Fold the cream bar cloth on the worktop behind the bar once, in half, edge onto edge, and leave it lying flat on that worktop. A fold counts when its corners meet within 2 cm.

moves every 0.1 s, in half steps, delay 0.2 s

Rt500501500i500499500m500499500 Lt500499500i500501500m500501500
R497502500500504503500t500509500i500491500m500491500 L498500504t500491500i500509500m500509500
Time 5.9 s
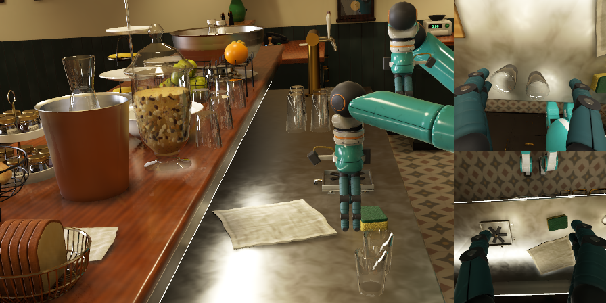C517 R608599653501600500485500401126t500425646i512574647m488574647e632560721 L556628555499600500515500599126t500575645i512426647m488426647e612584508

R494506499498512504500t500512500i500488500m500488500 L496502511498500501500t500488500i500512500m500512500
R492510499498522507500t500511500i500489500m500489500 L489504522499498506500t500489500i500511500m500511500
R486516499496534511500t500508499i500490499m500490499 L484506534498496510500t500492500i500511500m500511500
R479522499493546516500t500507500i500489500m500489500 L478508543497496513500t500493500i500511500m500511500
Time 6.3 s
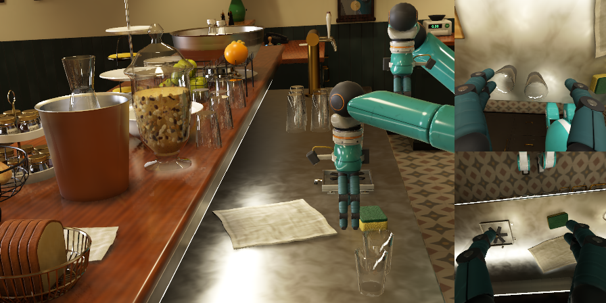C517 R607600653498600499476499403108t500436646i512562647m488562647e632560722 L555629558497600500514501599109t500564646i512438647m488438647e611583509

R475528497488556517500t500506500i500489500m500489500 L473510555500496516500t500494500i500511500m500511500
R472532497485562517500t500506500i500488500m500488500e501514517 L472512561498496517500t500494500i500511500m500511500
R471532496484562518500t500507500i500489500m500489500 L471512562497496518500t500494500i500511500m500511500
R469532497480562519500t500508500i500489500m500489500 L471512562498496520500t500493500i500511500m500511500
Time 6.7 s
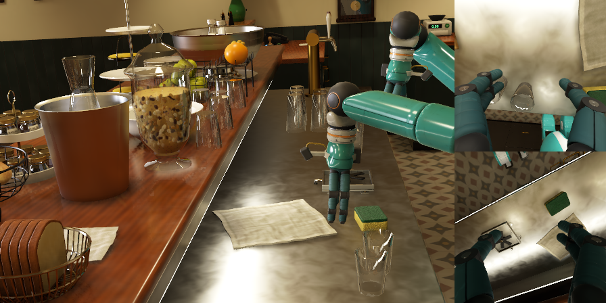C517 R601606652484599496440487421088t500444646i512549647m488549647e633561725 L549631569487599498511504599089t500556646i512450647m488450647e605583515

R472532497477562519500t500508500i500488500m500488500 L471512562499496518500t500492500i500511500m500511500
R472532497474562516500t500509500i500488500m500488500e497522515 L471512562499494518500t500491500i500512500m500512500
R469532497471562515500t500509500i500488500m500488500e493524513 L469514561499494518500t500491500i500512500m500512500e476496543
R469534497470560514500t500509500i500488500m500488500 L468514562499496518500t500491500i500512500m500512500
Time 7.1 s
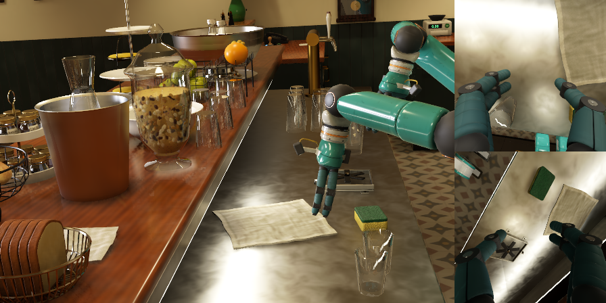C517 R595613651468594491415467460065t500453646i512536647m488536647e634564728 L542633583473596496506506600067t500547646i512463647m488463647e599583524

R472536497469558515500t500511500i500494500m500494500 L469512564499496521500t500491500i500506500m500506500
R469536497466556515500t500512500i500495500m500495500 L470514565499496521500t500489500i500506500m500506500
R468538498461556516500t500512500 L469514566501496520500t500488500
R466542496459554516500t500503499i500495499m500495499 L467516568501496520500t500498499i500502499m500502499
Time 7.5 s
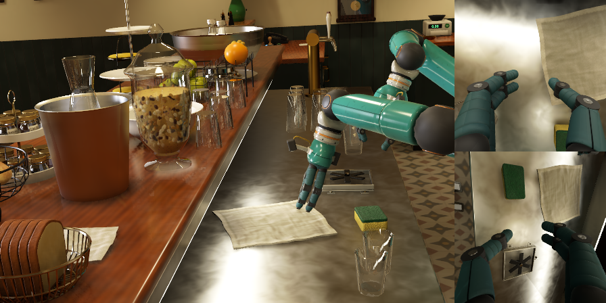C517 R587621650453587487412454509043t500466646i512526647m488526647e633568730 L535636597459591494502508600046t500536646i512473647m488473647e593583535

R468544495457552514500t500510497i500490497m500490497 L466516569499496521500t500492498i500507498m500507498
R468544495456550515500t500504499i500498499m500498499e483530504 L465516572499496521500t500495500i500501500m500501500
R466546496453548515500t500511498i500495499m500495499e480538504 L465518572499496521500t500492498i500504499m500504499
R465546498450546515500t500499501i500505501m500505501e475552507 L465518572500496523500t500486496i500508498m500508498
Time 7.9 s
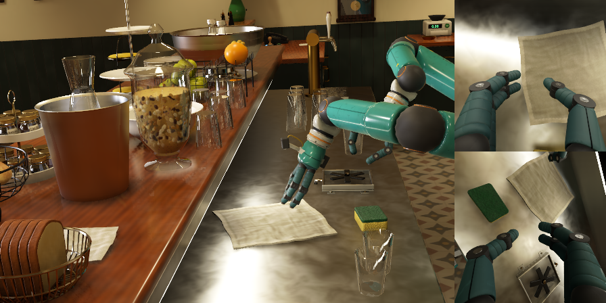C517 R580630649438576483430455556026t500476644i512519645m488519645e630575732 L527639612446584492497508600031t500527645i512479646m488479646e588586549

R463546496449544513500i500505501m500505501e471560505 L464516573500498523500t500500501i500498500m500498500
R466544496452538513500e471572505 L467516568499498521500t500503502
R472538497458530511500t500498501e477576506 L473514555499498518500
R480526498466522509500e481580508 L480510542501498514500i500497501m500497501
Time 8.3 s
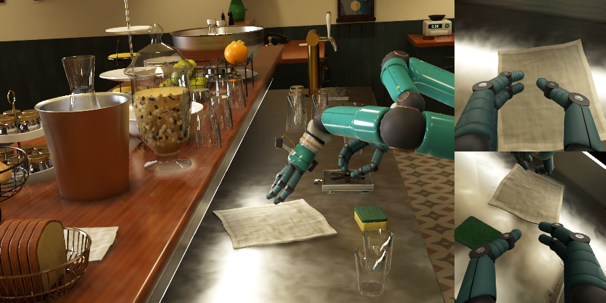C517 R571641648424561480460480589031t500475645i512523646m488523646e624588733 L518643629433573490493508599028t500523645i512478646m488478646e585590565

R487516497479514506500e488580507 L489506527
R492510499490508503500e493558508 L493504513501500504500
R496504501
R500500500498500501500
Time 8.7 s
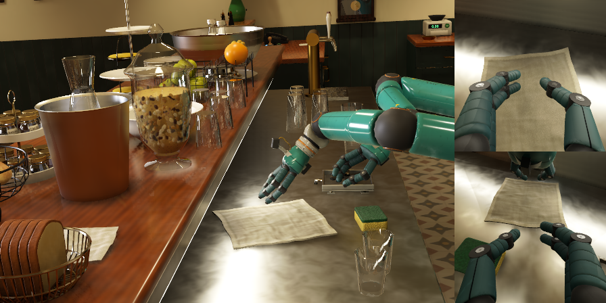C517 R569644648420556479469492595032t500475646i512524646m488524646e621603734 L515644634429569489492507599031t500525646i512476647m488476647e585592573

hold
hold
R494506499 L494504499
R486512496503500500500 L486510496497502500500
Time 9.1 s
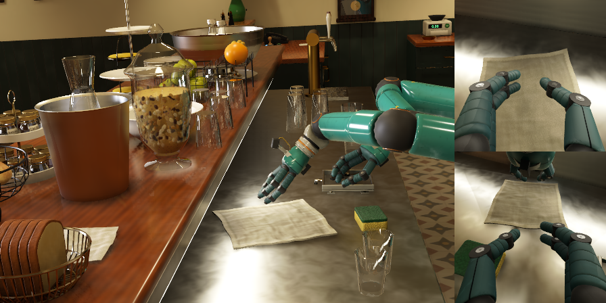C517 R569644648419555479469492595032t500475646i512524646m488524646e621604734 L515644634429569490492507599031t500525646i512476647m488476647e585592572

R471518487506498501500 L472518491494504499500
R455524482507496502500 L456524487494506499500
R441530478510494502500 L441530484492508499500
R433530475511492501500 L432534480492508499500
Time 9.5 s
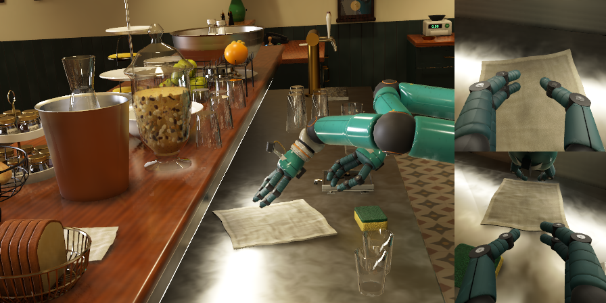C517 R563648646419555479468489594032t500475646i512524646m488524646e618607731 L509648633429569489495510599031t500525646i512476647m488476647e584595573

R438536478510494502500 L436530482492508499500
R452538482507496502500 L451530483493506501500
R470532488504496502500 L470530491496504501500
R482526494 L483528495
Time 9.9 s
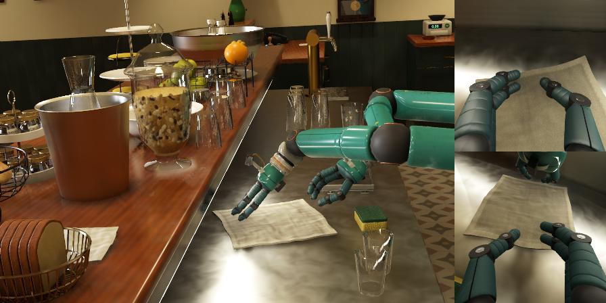C517 R550656641420556480464481592032t500475646i512524646m488524646e613612724 L496655629429569488500517599031t500525646i512476647m488476647e584603578

R493516498501500502500 L492520499
R499506498 L497512500500500500500
R500502500 L500506500
R500504500 L502504499
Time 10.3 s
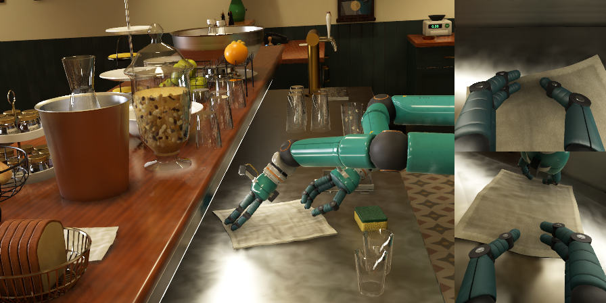C517 R547660640419555480464480591032t500475646i512524646m488524646e612615723 L493660628429569488501517598031t500525646i512476647m488476647e584606580

R500506500 L500506500
R500506500 L500506500
Lt500501500
R500502500 L500506500
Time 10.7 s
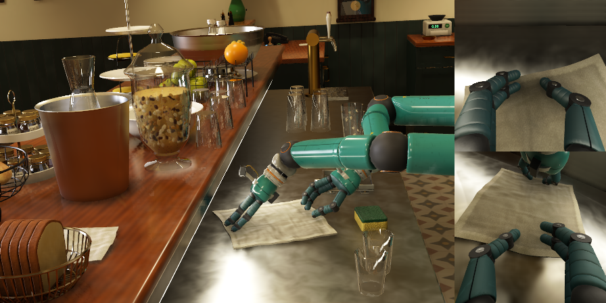C517 R547661640419555480464480591032t500475646i512524646m488524646e612616723 L494660628428569489501517599031t500524645i512476647m488476647e584606579

hold
hold
hold
Lt500502500
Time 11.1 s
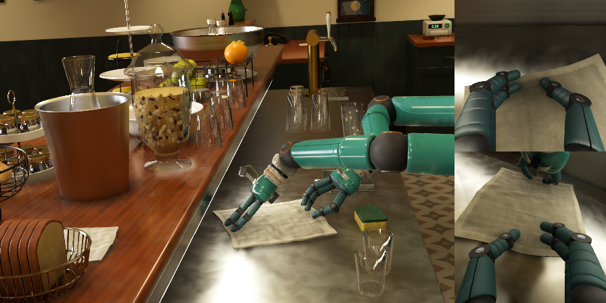C517 R547661640419555480464480591032t500475646i512524646m488524646e612616723 L493660628428569489501517599031t500524645i512476647m488476647e584606579

R500504500
R500506500
R500506500
R498506501 L500506500t500502501
R498506501
hold
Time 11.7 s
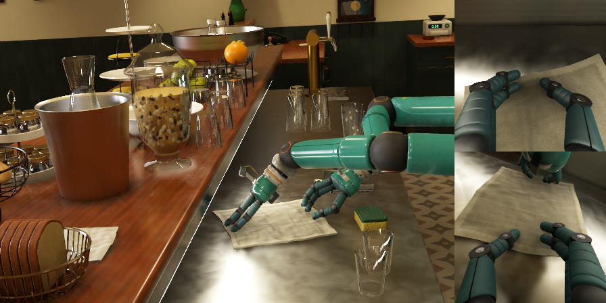C517 R547662640419555480464480591032t500475646i512524646m488524646e612617723 L493660628428569489501517599032t500525645i512476647m488476647e584607580

R499502498
hold
hold
hold
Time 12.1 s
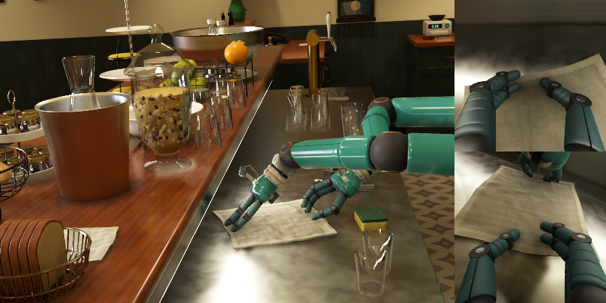C517 R547662640419555480464480591032t500475646i512524646m488524646e612617723 L493660628428569489501517599032t500525645i512476647m488476647e584607579

R498502501
R498504501
hold
R500506500 L500508500t500503501
Lm500499500
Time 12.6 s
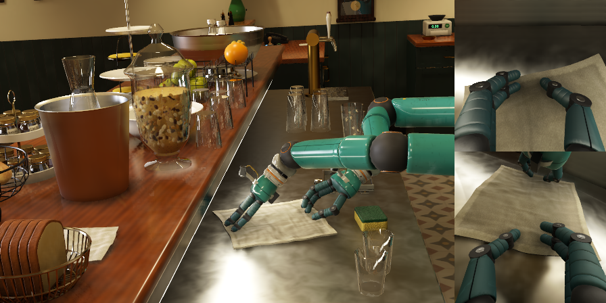C517 R547663640419555480464480591032t500475646i512524646m488524646e612617723 L493660628428569489501517599032t500525645i512476647m488476647e584607579

hold
hold
Rt500505500i500496500m500496500 L500506500t500496501i500505500m500504500
Lt500496500
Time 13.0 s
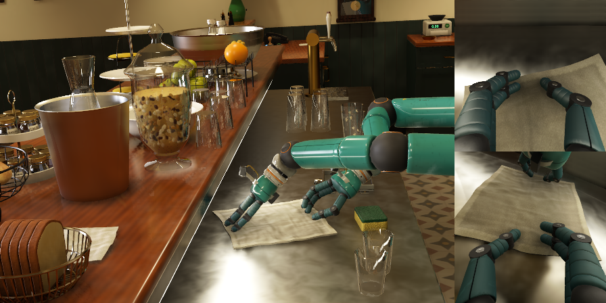C517 R547663640419555480464480591031t500475645i512524646m488524646e612618723 L493660628428569489501517599032t500525645i512476647m488476646e584607579

Rt500505500i500496500m500496500 Lt500495500i500505500m500505500
Rt500505500i500496500m500495500 Lt500494500i500505500m500505500
R498504501t500505500i500496500 Li500505500m500505500
Rt500505500i500496500m500495500 Lt500495500i500505500m500505500
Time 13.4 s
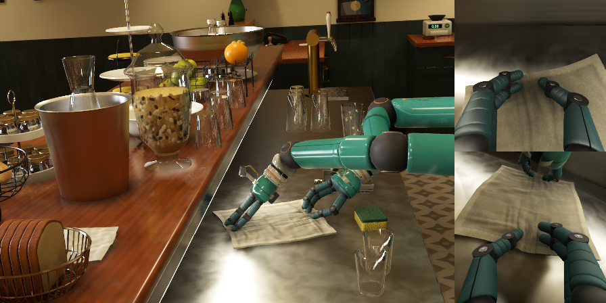C517 R547663640419555480464480591023t500481645i512520646m488522647e612618723 L494660628428569489501517599023t500520646i512482647m488479647e584607579

Rt500505500i500496500m500494500 Lt500494500i500505500m500506500
Rt500505500i500496501 Lt500494500i500505500m500506500
Rt500505500i500496500m500494499 Lt500494500i500505500m500507499
Rt500505500i500495500m500493499 Lt500494500i500505500m500502499
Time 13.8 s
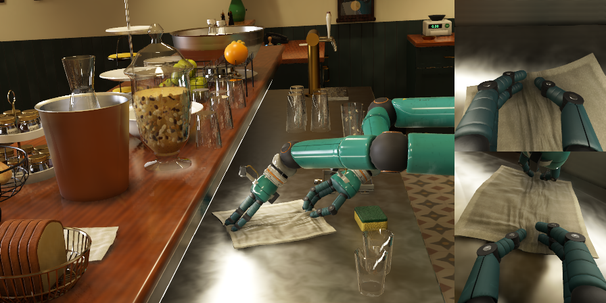C517 R547663640419555480464480591012t500487645i512515647m488519647e612618723 L494660627428569488501518598011t500512646i512488647m488481648e584606579

Rt500505500i500495500m500496499 L500508503t500494500i500505500
Rt500505500i500495500m500498499 Lt500494500i500505500
Rt500505500i500495500 Lt500494500i500505500
Rt500505500i500495500 Lt500495500i500506500m500501500
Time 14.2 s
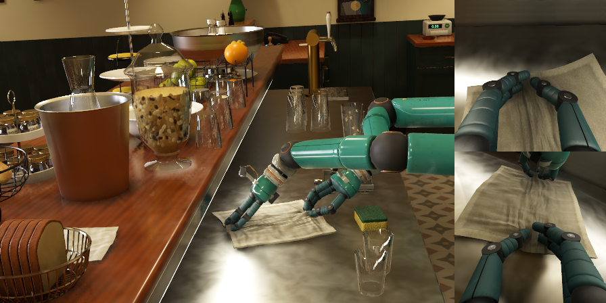C517 R547663640419555480464480591004t500492646i512510647m488518647e612618723 L493660628428569488501518598003t500507646i512493647m488481647e584607580

Rt500505500i500495500 Li500506500
Ri500495500m500499500 Lt500493496i500505497m500506498
Ri500494499 Lt500485492i500512494m500513496
Rt500507497i500495498m500494499 Lt500478486i500517490m500519493
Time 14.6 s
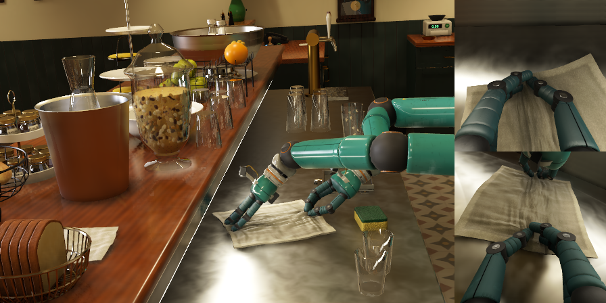C517 R547663640419555480464480591000t500496647i512506647m488519647e612618723 L493660628428569488501518598000t500503646i512496648m488481647e584607580

Rt500515492i500489494m500488496 Lm500518494
Rt500522487i500484491m500482493 Li500517491
R504502499t500521487i500483491m500482493 L504504502t500482489
R517494496e503510503 L516494497501500502500
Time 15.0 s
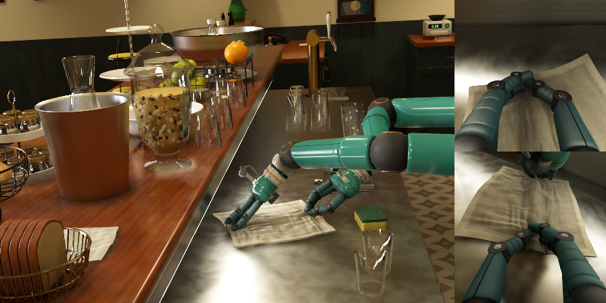C517 R547663640419555480464480591000t500501644i512504647m488516646e612618723 L494660628428569488501518598000t500499644i512497646m488485646e584607580

R532482495e505520503 L529484495500500503500
R543470493e508526507 L539470491500500503500
R545466492e505526503 L539466491499500506500
R529482495e503518500 L523480494
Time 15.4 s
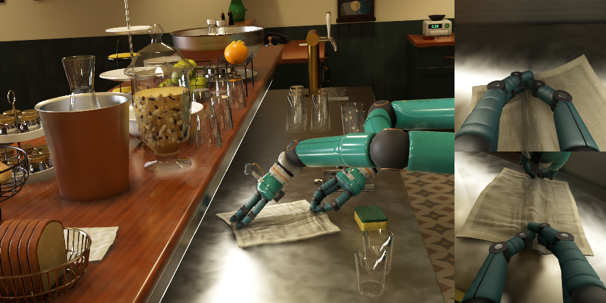C517 R553659639419555480464480591000t500501644i512504646m488515646e613621724 L499657627427568488501518598000t500500644i512497646m488485646e583602574

Re500506500 L507496497
hold
R500500500
hold
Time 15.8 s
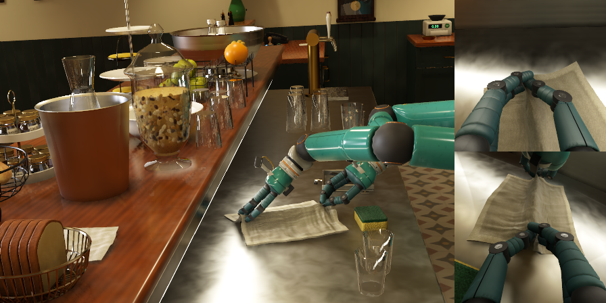C517 R557657638419555480464480591000t500501644i512504646m488515646e613623724 L502654626426566488501518598000t500500644i512497646m488485646e583599571

hold
R499492498500498497500e501500502 L499492498
R500480497e500504497 L499480496
R501462494500498497500e497500493 L499460493500502503500
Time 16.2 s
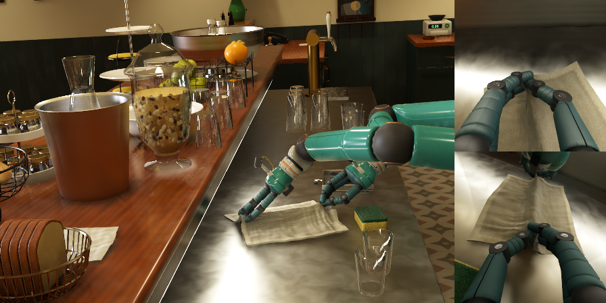C517 R557656638420556479463480591000t500501644i512504646m488515646e613623724 L502653626426566488500518598000t500500644i512497646m488485646e583599571

R500446490500498497500e491480492 L500448487498502504500
R500430484502496496500e486456486 L499432483
R503422482502494493500e487446487 L501422479502502499500
R505426483501494494500e490452488 L504428479
